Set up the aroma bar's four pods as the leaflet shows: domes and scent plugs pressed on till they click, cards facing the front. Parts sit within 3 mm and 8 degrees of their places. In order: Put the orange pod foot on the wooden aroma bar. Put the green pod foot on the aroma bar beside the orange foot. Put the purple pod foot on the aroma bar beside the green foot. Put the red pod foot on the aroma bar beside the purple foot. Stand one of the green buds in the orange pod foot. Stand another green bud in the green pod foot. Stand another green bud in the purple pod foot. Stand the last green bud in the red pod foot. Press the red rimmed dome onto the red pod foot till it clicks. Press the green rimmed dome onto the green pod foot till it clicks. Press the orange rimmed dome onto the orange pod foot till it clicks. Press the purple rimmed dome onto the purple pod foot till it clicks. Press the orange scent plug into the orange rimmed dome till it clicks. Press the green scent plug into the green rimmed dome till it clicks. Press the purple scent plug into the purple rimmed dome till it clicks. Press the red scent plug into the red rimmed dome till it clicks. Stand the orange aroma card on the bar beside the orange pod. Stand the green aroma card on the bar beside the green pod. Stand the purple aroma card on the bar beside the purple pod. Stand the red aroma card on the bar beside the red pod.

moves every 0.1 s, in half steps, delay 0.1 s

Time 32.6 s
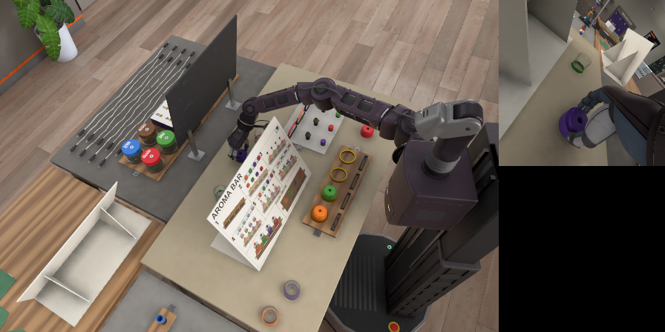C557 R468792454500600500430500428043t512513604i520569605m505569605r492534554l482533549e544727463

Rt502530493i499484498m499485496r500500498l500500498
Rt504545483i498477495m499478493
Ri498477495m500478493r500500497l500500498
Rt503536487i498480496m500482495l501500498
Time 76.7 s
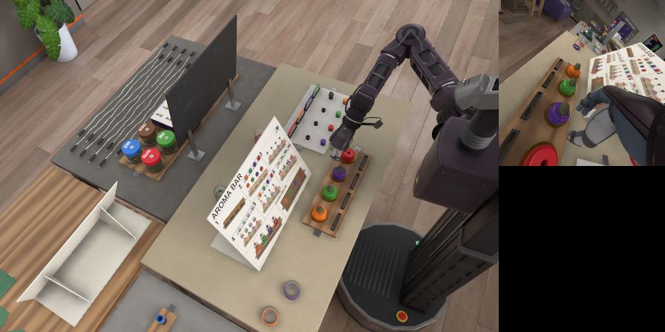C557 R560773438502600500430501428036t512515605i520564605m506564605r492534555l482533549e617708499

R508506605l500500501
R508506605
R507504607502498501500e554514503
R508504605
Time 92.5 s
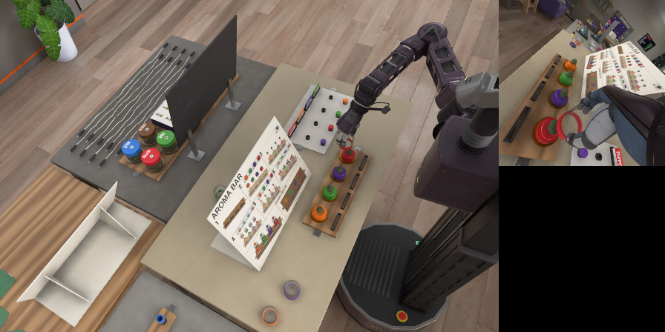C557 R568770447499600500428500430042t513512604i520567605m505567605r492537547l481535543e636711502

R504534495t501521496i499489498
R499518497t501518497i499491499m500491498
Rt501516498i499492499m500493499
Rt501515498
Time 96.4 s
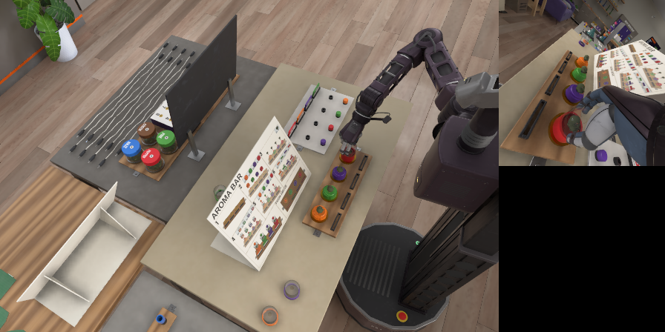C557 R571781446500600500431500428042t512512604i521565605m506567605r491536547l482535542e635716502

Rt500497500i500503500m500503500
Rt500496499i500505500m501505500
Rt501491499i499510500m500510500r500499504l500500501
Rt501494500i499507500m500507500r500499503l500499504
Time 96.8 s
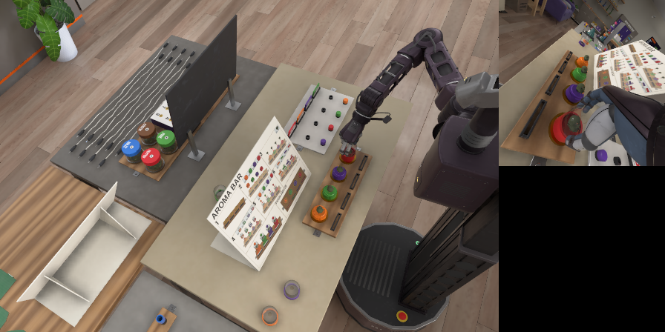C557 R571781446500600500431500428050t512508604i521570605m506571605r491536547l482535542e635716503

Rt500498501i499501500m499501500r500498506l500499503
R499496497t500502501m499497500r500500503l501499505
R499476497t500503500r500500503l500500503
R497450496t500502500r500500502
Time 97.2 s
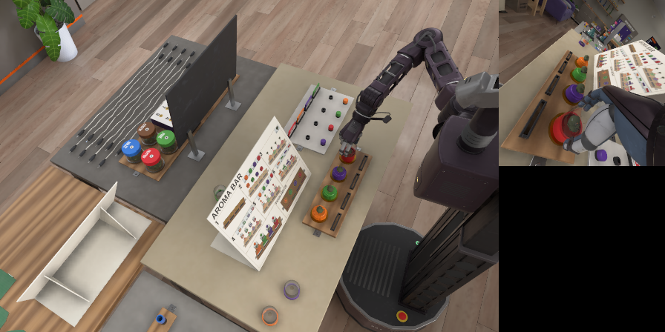C557 R571780446500600500431500428057t513504605i520573605m505574605r491534552l482533547e635715503

R486424496m500499500l500500501
R472408493t500498500i500503500m500502500r500500502
R456402490r500500501l501500501e469448494
R446404488r500500501e457448493
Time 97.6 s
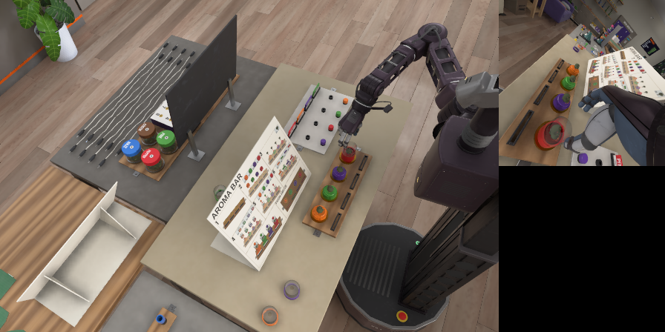C557 R567764445500600500431500428057t513505604i520574605m505574605r491534555l482533549e635711502

R438404486m500501500e448450489
R435406487t500499500l500499501e445452485
R435408487
R435406487
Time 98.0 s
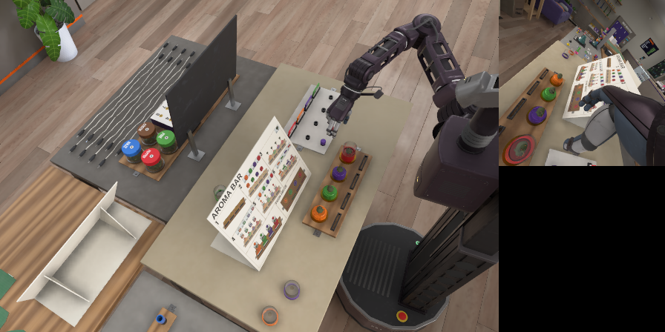C557 R554744443500600500431500428059t513503604i520575605m505575605r491534555l482533550e624700500

R435406487
R438408486
R451426488e460462472
R465448490
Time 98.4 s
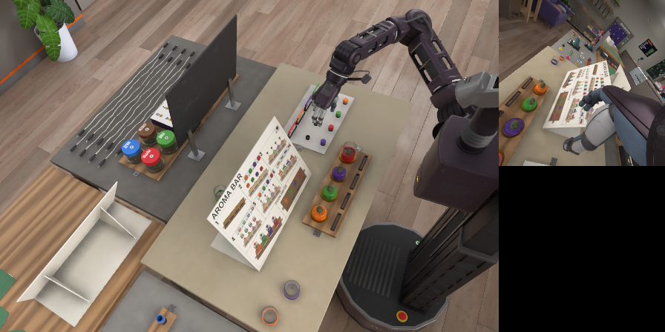C557 R541726440500600500431500428060t513503604i520575605m505575605r491534555l482532550e613691494

R482472496
hold
hold
hold
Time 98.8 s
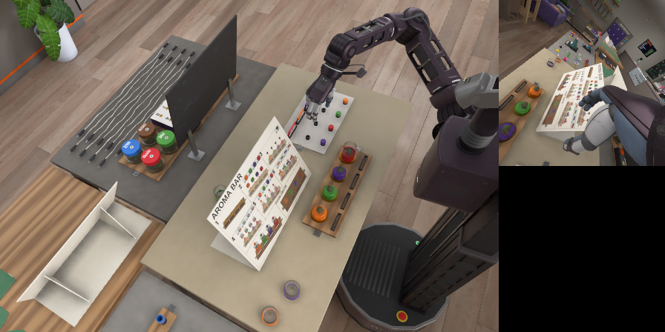C557 R538721440500600500431500428060t513503604i520575605m505575605r491534555l482532550e609687491

hold
B503500503
B513500510
B527501520
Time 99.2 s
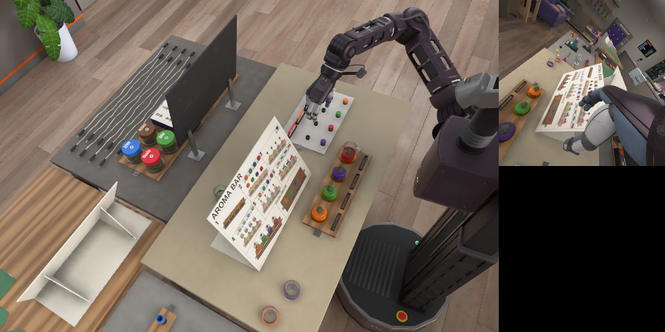C557 R537720440500600500431500427060t513503604i520575605m505575605r491534555l482532550e608687491

B540502530
B550503538
B555503542
B558503544
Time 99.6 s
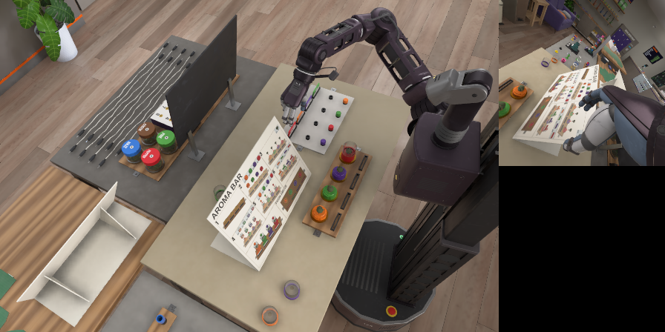C557 R515721436500600500438500421060t513503604i520575605m505575605r491534555l482532550e585687494

B557503544
R502498496 B551503540
B543502533
B530501523
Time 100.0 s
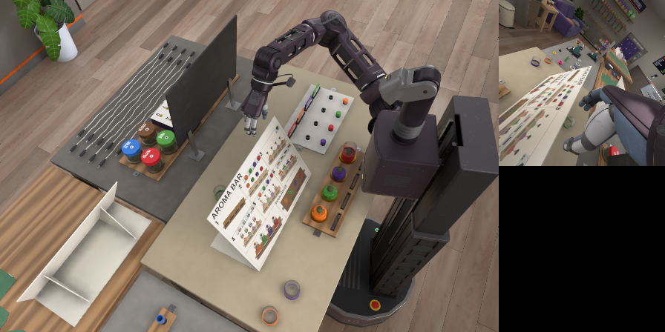C557 R487721429500600500448500414060t513503604i520575605m505575605r491534555l482532550e549687495

B517501513
hold
hold
hold
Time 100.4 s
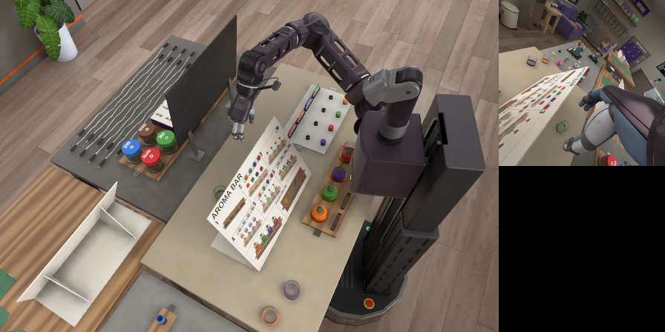C557 R480720426500600500451500413060t513503604i520575605m505575605r491534555l482532550e536687494

hold
hold
hold
hold
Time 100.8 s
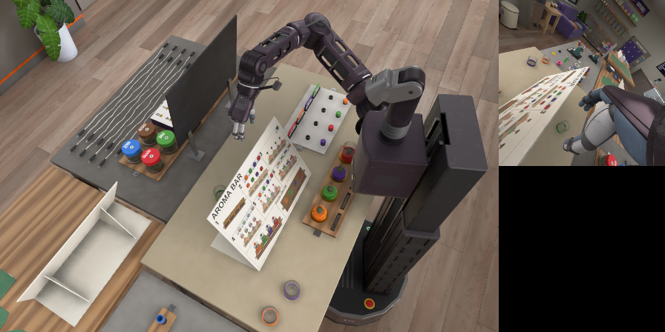C557 R480721426500600500451500413060t513503604i520575605m505575605r491534555l482532550e536687494

hold
R485522499
R465546503
R447572508
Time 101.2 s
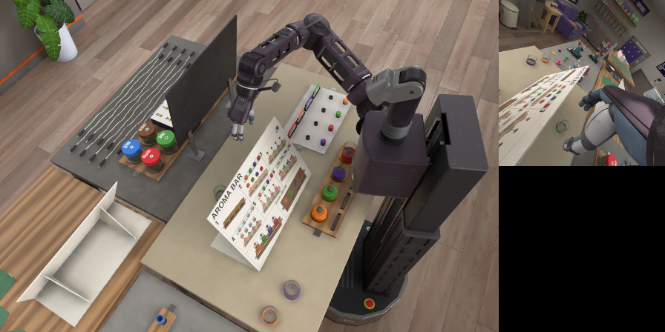C557 R478723426500600500451500413060t513503604i520575605m505575605r491534555l482532550e535688493

R438586509
R435594502e458544480
R437596493e458546476
R446598479e452546466
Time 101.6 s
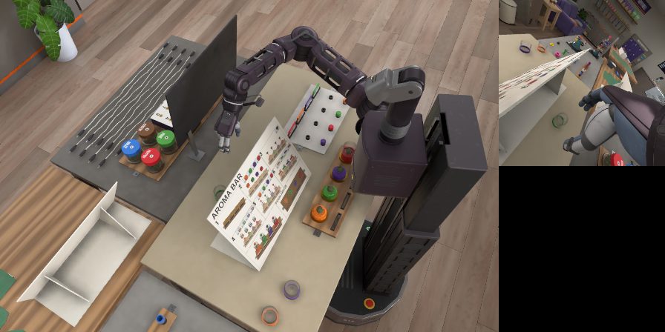C557 R465741428501600500451500413060t513503604i520575605m505575605r491534555l482532550e528697491

R452598466
R459596452
R466594442
R471596440e459550447
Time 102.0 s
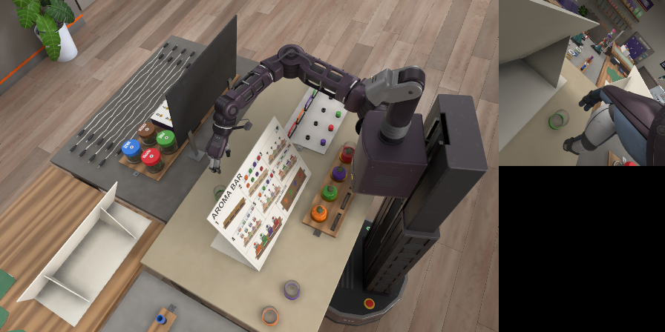C557 R456761420501600500451500413060t513503604i520575605m505575605r491534555l482532550e518707483

R476594447e466550451
R486580465e476546462
R494560480e490536480
R500532491
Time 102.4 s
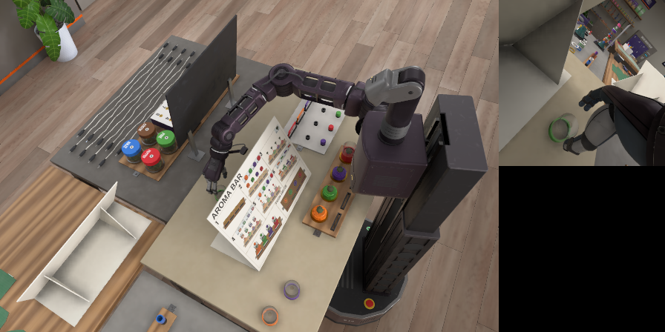C557 R451779411501600500451500413060t513503604i520575605m505575605r491534555l482532550e511717473

R502512496
hold
hold
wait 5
R501514498t500505500i500498500m500498500
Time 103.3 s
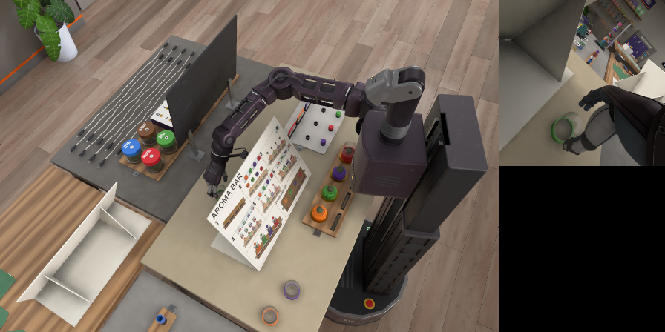C557 R451782411500600500451500413060t513503604i520575605m505575605r491534555l482532550e511720472

R498532499t501520499i499491500m500490499r500500498l501501498
R498540499t500507500i500497500m500496500r500499500l501500500
R501536498t501522496i499488499m500488498r500500498l500500499
R504524497t500493500i501502500m500502501r500500501l500500501
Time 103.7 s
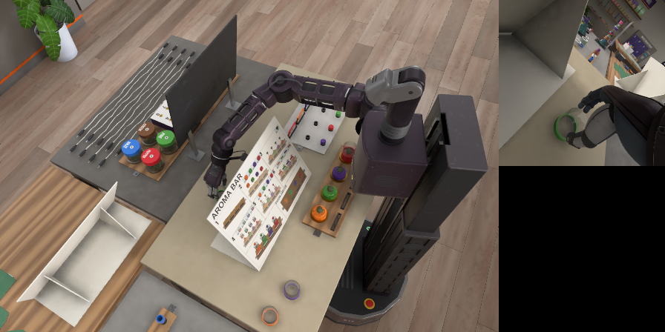C557 R451787411500600499451500413045t513513604i519570605m505570605r491534554l482533549e510723471

Rt500491500m500502501
Rt500505500i500497500m500497500
Rt502528494i499486498m500487497r500500499l500500499
Rt504545485i498477496m499478494r500500497l500500498
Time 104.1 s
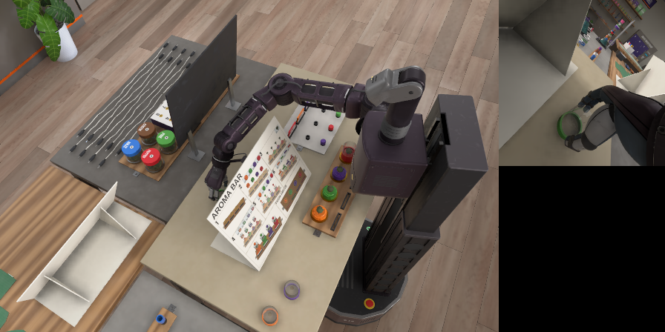C557 R451791411500600500451500413050t513508605i520571605m505571605r491534555l482533550e510725470

Rt500508499i500496500m500495500r500499500l501500500
R501498498t501523494i499487498m500487497r500500499l500500499
Rt503534488i498481496m500482495r500500498l500500498
Rt502529492i498484498m500484496l501500498
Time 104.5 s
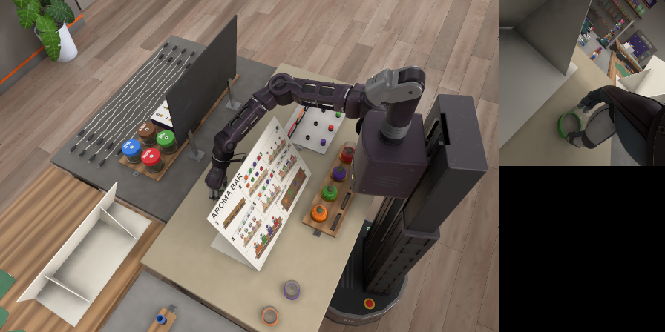C557 R451790411500600500451500413043t513513604i520568605m505569605r492533554l482533549e510725470

Rt502524494i499488498m500488497r500500498l501501498
Rt501520496i499490499m500490498r500500498l501501498
Rt501515497i499492499m500492499r500500498
Rt501511498i499494499m500494499r500500498l500500498
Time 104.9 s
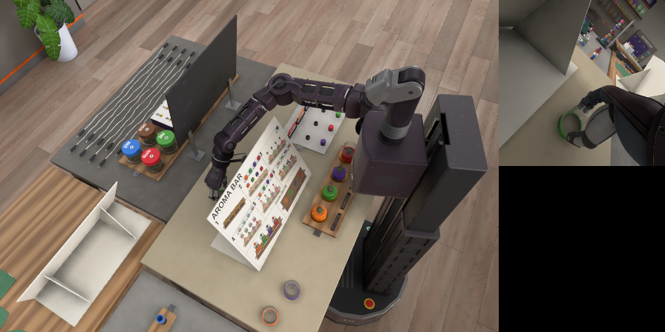C557 R451790411500600500451500413042t513513605i520568605m505569605r492534551l482534546e510725470

Rt500509499i500496500m500495500r500500498l500500498
R503486499t500510499i500495500m500494499r500501498
R503462504t501516497i499492499m500492498l500501499
R506436516500502500500t502524494i499488498m500488497e506452520
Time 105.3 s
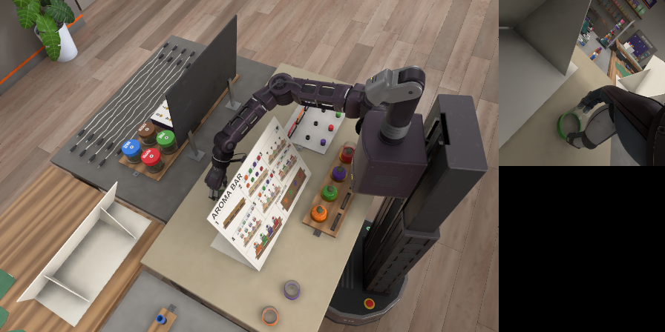C557 R451790411500600500451500413044t513512604i520568605m505569605r492534549l482534544e510725471

R509414533500506500500t502526494m500488497r500501499e516440536
R512406545500512500500t502527493i499487498m500487497e529438547
R514404555500514500500t502525494e534444549
R516408556501514498500t502523495i498488499m500488498r500501499l500500499e535446543
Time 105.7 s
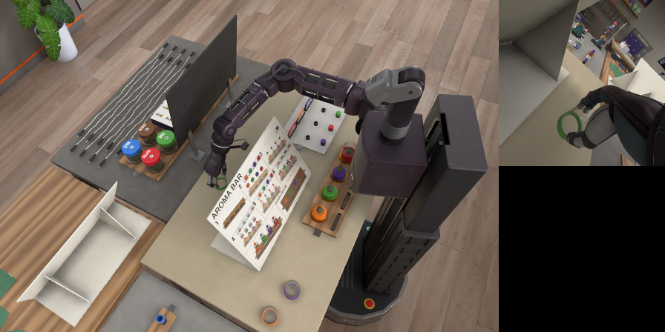C557 R452774418499600500447499415042t513513604i520567605m505569605r492535548l482535543e514714478

R518406555501514498500t501521496i499490499m500489498e543448545
R524406551500514500500t501518496i499491499m500491498e545446541
R531406546500514500500t501516497i499492499m500492498
R539404540501514498500t501514498i499493499m500493499
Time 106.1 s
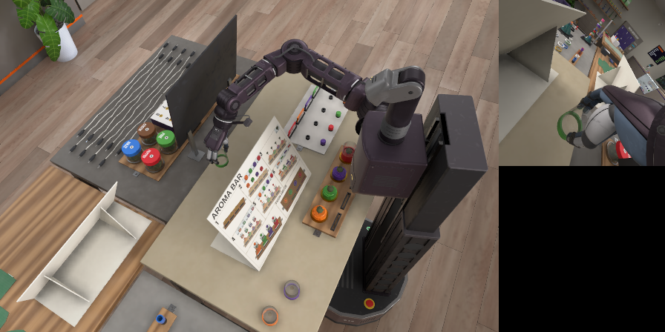C557 R455755429500600500439499421043t513513604i520567605m505569605r492536547l482535542e522703487

R544406534501514498500
R550406526501514498500t501516497i499492499m500492498
R557406520500514500500t501519496i499491499m500491498e555452524
R560408517500514500500t501521496i499490499m500490498
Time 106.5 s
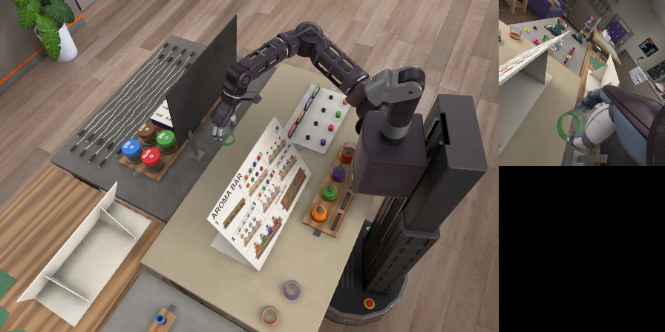C557 R464736437500600500431500427043t513512604i520567605m505569605r492536547l482535542e533693494

R561408516500514500500t502523495i499489499m500489498
R554420512501512498500t502524495
R540438508501510498500t502523495
R525464503t502522495
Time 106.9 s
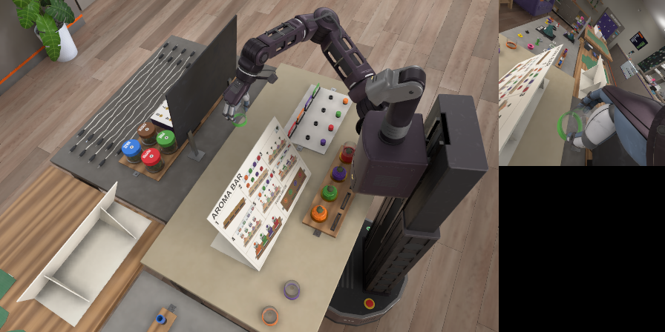C557 R476718442499600500424499435042t513513604i520567605m505569605r492536547l482535542e544686498

R512484499t501521496
Rt501519496i499490499m500490498
Rt501518497i499491499
Rt501517497i499492499m500491498
